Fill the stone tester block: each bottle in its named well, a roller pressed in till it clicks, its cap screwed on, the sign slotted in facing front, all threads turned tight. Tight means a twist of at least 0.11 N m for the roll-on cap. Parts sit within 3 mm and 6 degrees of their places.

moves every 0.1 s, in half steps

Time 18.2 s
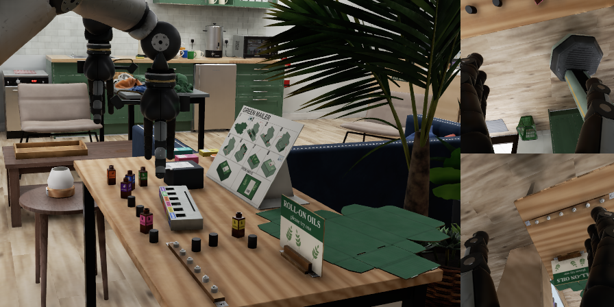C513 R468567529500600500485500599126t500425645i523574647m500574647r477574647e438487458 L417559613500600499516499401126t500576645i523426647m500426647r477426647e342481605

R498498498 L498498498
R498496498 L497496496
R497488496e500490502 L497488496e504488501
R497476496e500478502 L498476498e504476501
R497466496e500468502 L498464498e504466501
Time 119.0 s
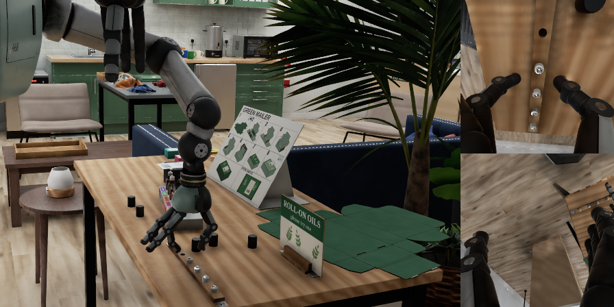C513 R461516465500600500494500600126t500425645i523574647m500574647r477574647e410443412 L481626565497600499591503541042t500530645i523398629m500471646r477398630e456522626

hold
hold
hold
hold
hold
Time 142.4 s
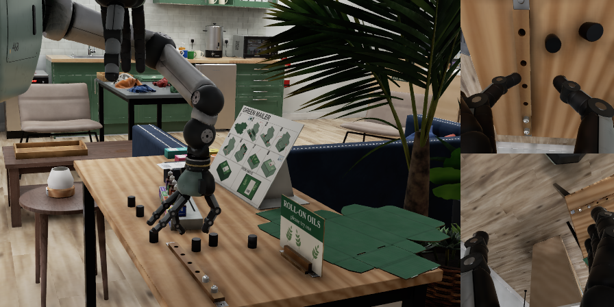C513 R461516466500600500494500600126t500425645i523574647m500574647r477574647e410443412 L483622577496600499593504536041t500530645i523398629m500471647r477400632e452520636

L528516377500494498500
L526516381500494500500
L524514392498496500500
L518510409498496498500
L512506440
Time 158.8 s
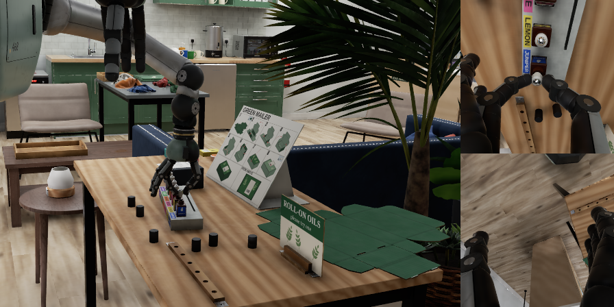C513 R461516466500600500494500600126t500425645i523574647m500574647r477574647e410443412 L469613634496600499597504523010t500514645i523423645m500486646r477423645e419508672

hold
L498498498500502500500
Lt500492497i500499500m500512495r500499500
L502502498498500500500t500489495i500498500m500517492
L504506497496500501500t500488495i500499500m500518492
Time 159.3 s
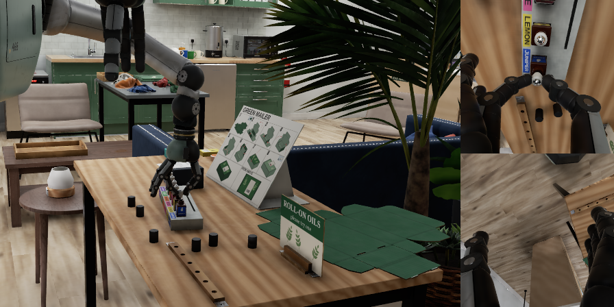C513 R461516466500600500494500600126t500425645i523574647m500574647r477574647e410443412 L469614633496600498597504522010t500514645i523421645m500487646r477422645e419508672

L501506496
L499504496i500501500
L497504496
L498506498
L498506500
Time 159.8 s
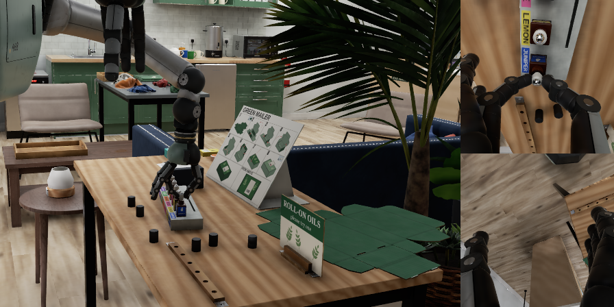C513 R461516466500600500494500600126t500425645i523574647m500574647r477574647e410443412 L470616632496600497597505522009t500514645i523422645m500487646r477422645e420509672

L498506500
L498506500
L498506500
L498506500
L498506500t500487495m500520491r500501500
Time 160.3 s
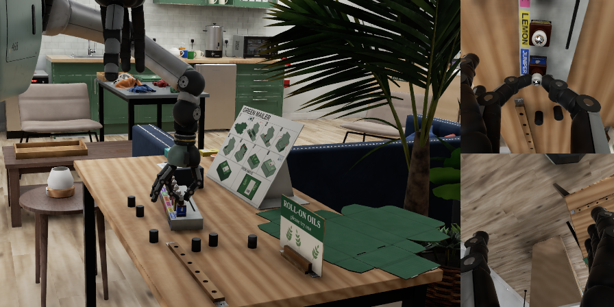C513 R461516466500600500494500600126t500425645i523574647m500574647r477574647e410443412 L470617633496600497597505522009t500514644i523422645m500487646r477422645e420509671

L498508500t500485493m500524488
L496512501t500482492m500527486
L496514501t500480490m500531483
L496514501t500478489m500534481
L496514501t500476487m500536477
hold
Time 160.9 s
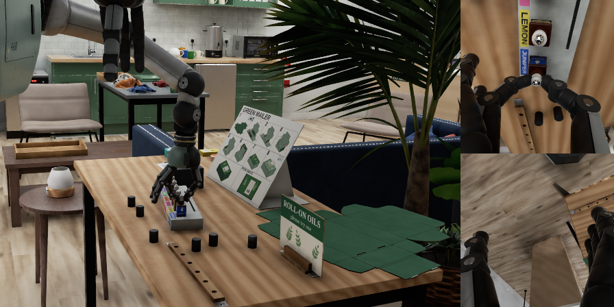C513 R461516466500600500494500600126t500425645i523574647m500574647r477574647e410443412 L470618632496600497597504522008t500512644i523422645m500487645r477423645e420510671

Lm500536479
hold
L500500502
hold
L498502500m500537477
hold
L498502500
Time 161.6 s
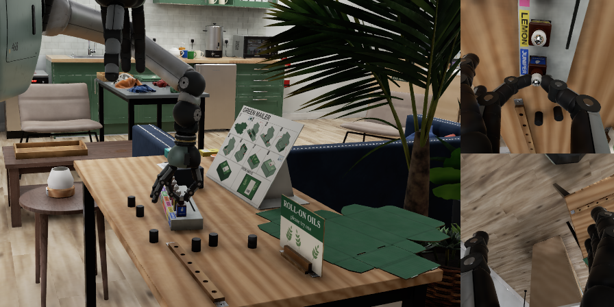C513 R461516466500600500494500600126t500425645i523574647m500574647r477574647e410443412 L470618632496600497597505522008t500513644i523422645m500487645r477423645e420510671

L498498500
hold
hold
hold
hold
L498508500t500487494m500522489
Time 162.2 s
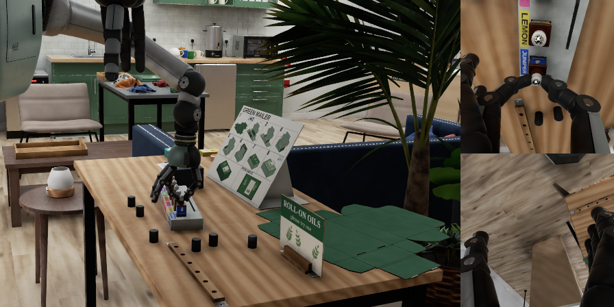C513 R461516466500600500494500600126t500425645i523574647m500574647r477574647e410443412 L470618632496600497597505522008t500513644i523422645m500487645r477423645e420510671

L496514501t500499500m500502500
Lt500501500m500500501
L496512501500502500500t500501500
Lt500501500m500499500
Lt500501500
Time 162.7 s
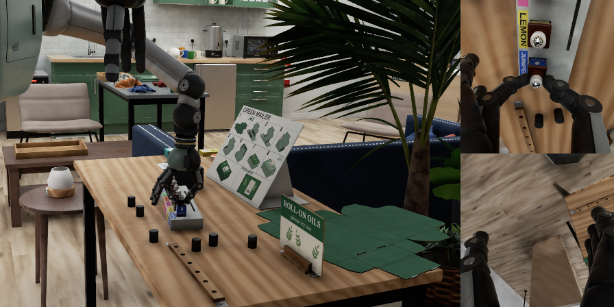C513 R461516466500600500494500600126t500425645i523574647m500574647r477574647e410443412 L470620632496600497598505521013t500515644i523422645m500484647r477423645e420511671

L496494501t500504500m500497499
L496482499500498500500t500511500i500489494m500492499r500488494
L495460493500494500500t500515500i500486492m500487500r500486492
L492448483500486500500t500515501i500482490m500487501r500483490
L475468453500462502500t500511501i500486491m500490501r500485490
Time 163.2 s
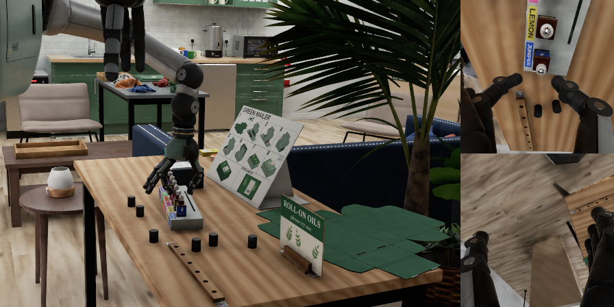C513 R461516466500600500494500600126t500425645i523574647m500574647r477574647e410443412 L468612630496600497595504531040t500530645i523405636m500471646r477407637e419508672

L457502421499440504500i500490493r500489492
L451526408499432504500i500495496r500493495
L452538412499432504500t500502500
L459542425498440502500i500498498m500499500e523534477
L467542438498452502500i500498498
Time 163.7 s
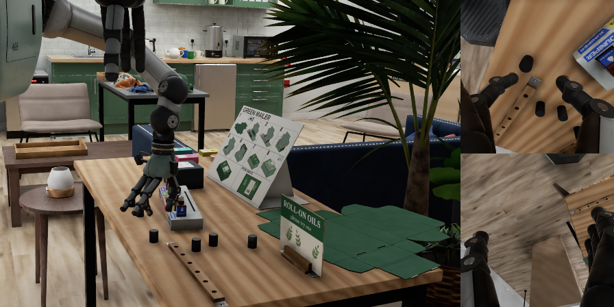C513 R461516466500600500494500600126t500425645i523574647m500574647r477574647e410443412 L456620607496600494561507579049t500534645i523399631m500468646r477398630e423516668

L477534463500470502500r500499499
L487524482500484500500i500497497
L495510493
hold
hold
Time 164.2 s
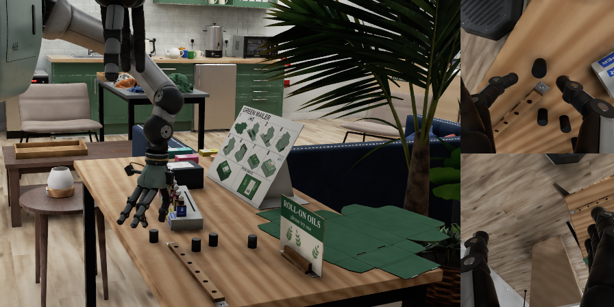C513 R461516466500600500494500600126t500425645i523574647m500574647r477574647e410443412 L454625603496600493553508585049t500534645i523400631m500467646r477398629e425520666

L498510502t500496500i500498498m500503500
L500520502t500495500m500505500
L500522502t500495500
L498520500t500495500m500505500
L496516501t500494500m500505500
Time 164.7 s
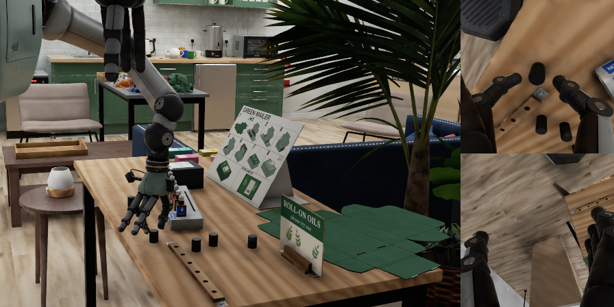C513 R461516466500600500494500600126t500425645i523574647m500574647r477574647e410443412 L454630604496600493553508585039t500529645i523400632m500473646r477398629e425522665

L498512500t500494500m500505500
L498510500t500494500m500505500
L498508498t500494500m500505500
Lt500494500m500505500
L498500500t500494500m500505500
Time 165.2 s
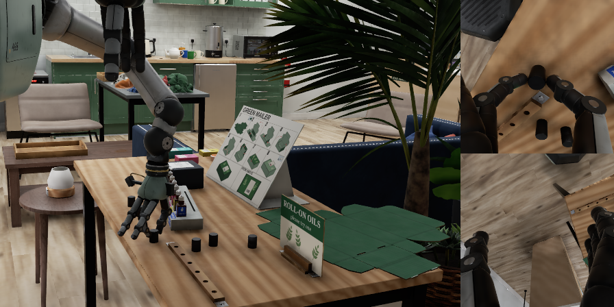C513 R461516466500600500494500600126t500425645i523574647m500574647r477574647e410443412 L455632603496600493553508585023t500521645i523400632m500480646r477398629e425524664

Lt500494500m500505500
Lt500499500m500501500
Lt500494497i500498498m500510496r500502502
Lt500488495i500501501m500520492r500506505
Lt500483492i500505504m500526488
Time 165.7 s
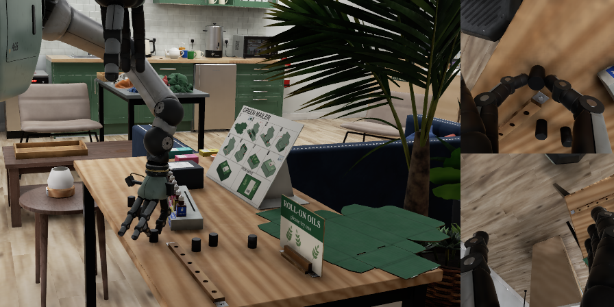C513 R461516466500600500494500600126t500425645i523574647m500574647r477574647e410443412 L455632604496600493553508585018t500518645i523402633m500482646r477401632e425524664

Lt500484493i500506505m500524489r500506505
Lt500483493i500507505m500524489r500506505
Li500506504r500507505
Lr500507505
Li500505503
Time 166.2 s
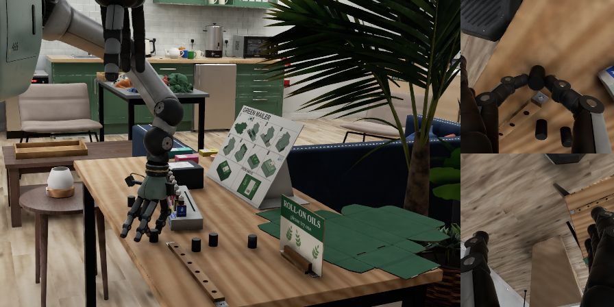C513 R461516466500600500494500600126t500425645i523574647m500574647r477574647e410443412 L454632604496600493553508585017t500518644i523410639m500482646r477409639e425524664

Li500506503m500525489r500506503
L498498498
Li500505503r500504502
Li500505503r500505503
Li500505502r500506503
Li500502501r500504502
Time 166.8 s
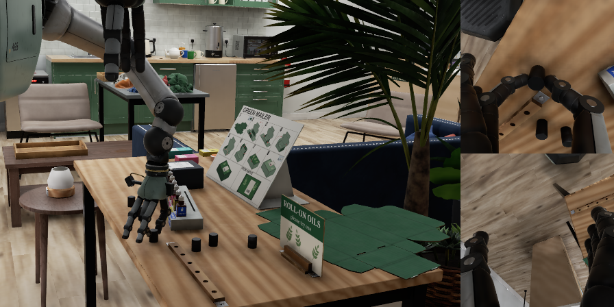C513 R461516466500600500494500600126t500425645i523574647m500574647r477574647e410443412 L454632603496600493553508585017t500518644i523420644m500482646r477418644e425524664

L498494500i500501500r500502501
L498484502500498500500i500502501r500502501
L500468514500484500500
L503454534500464500500
L504448556500444500500
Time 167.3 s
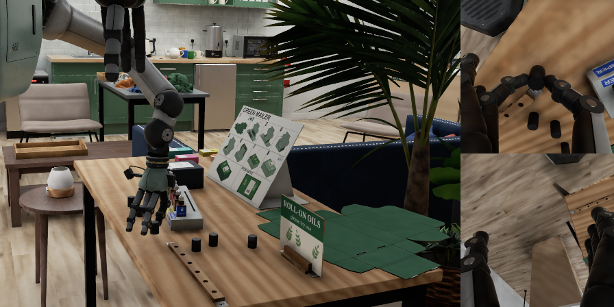C513 R461516466500600500494500600126t500425645i523574647m500574647r477574647e410443412 L455626607497600493541508591017t500518644i523422645m500482646r477422645e422520668

L504450572500430500500
L505454580500422500500
L505460580498420500500
L505464580500418500500
L505468580500418500500
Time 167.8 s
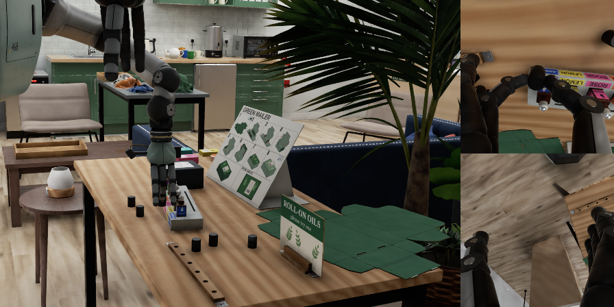C513 R461516466500600500494500600126t500425645i523574647m500574647r477574647e410443412 L456615626502600492477509597017t500518644i523422645m500482646r477422645e405510678

L505470580500418500500
L505472582500420500500
L505474578500422500500
L505476578502420500500
L505480578502418500500
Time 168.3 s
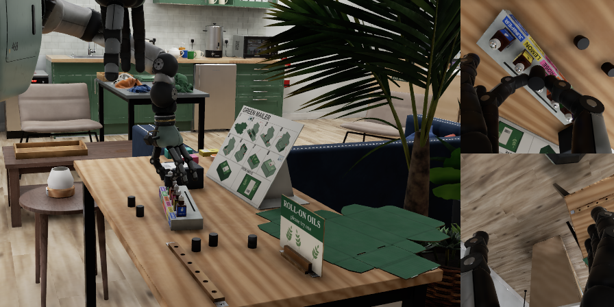C513 R461516466500600500494500600126t500425645i523574647m500574647r477574647e410443412 L458607650507600496412508546017t500518644i523422645m500483646r477422645e393504681

L505484578500420500500
L506490574500426498500
L503500564502434500500
L503508548502450500500
L502514526500472498500
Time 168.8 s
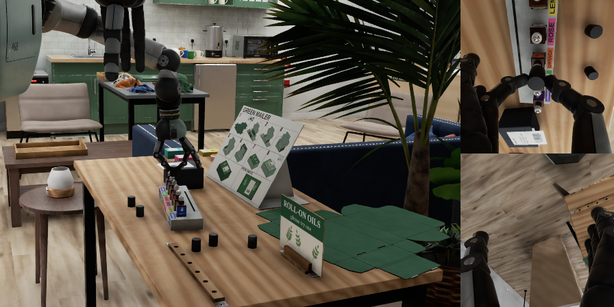C513 R461516466500600500494500600126t500425645i523574647m500574647r477574647e410443412 L460606669508600501402508483017t500518644i523422645m500483646r477422645e389502682

L499512510500488500500
L496504501502496500500
L498498498
hold
hold
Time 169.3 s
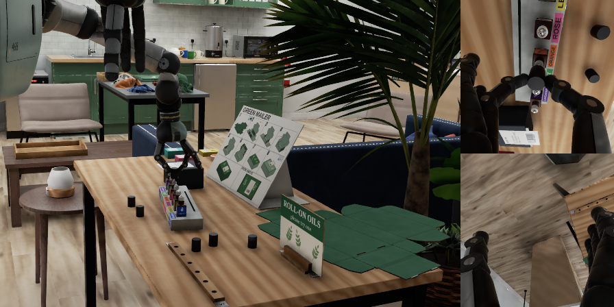C513 R461516466500600500494500600126t500425645i523574647m500574647r477574647e410443412 L460608671508600502403508477017t500518644i523422645m500483646r477422645e389503682

hold
hold
L499498496
hold
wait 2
L498500498500500502500
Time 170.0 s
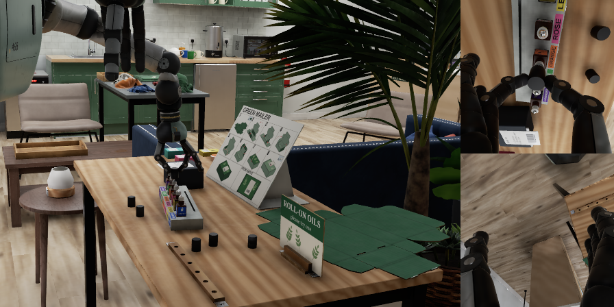C513 R461516466500600500494500600126t500425645i523574647m500574647r477574647e410443412 L460608670508600502403508477017t500518644i523422645m500483646r477422645e390503682

L499504496503500504500e518502498
L499506494e518500498
L499508496
L496508499
L496508499
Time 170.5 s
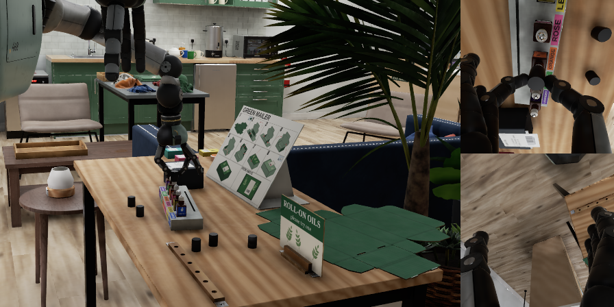C513 R461516466500600500494500600126t500425645i523574647m500574647r477574647e410443412 L460610670506600503403507477017t500518644i523422645m500483646r477422645e392503682

L498508498
L498508498
L498508498
L500508498
L500508498
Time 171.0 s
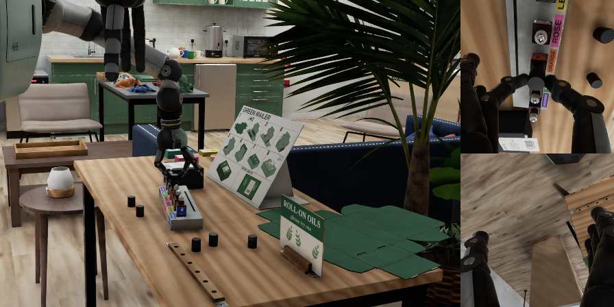C513 R461516466500600500494500600126t500425645i523574647m500574647r477574647e410443412 L460613670506600503403507477017t500518644i523422645m500483646r477422645e393504681

L498508498
L496506501
L498502500
hold
hold
hold
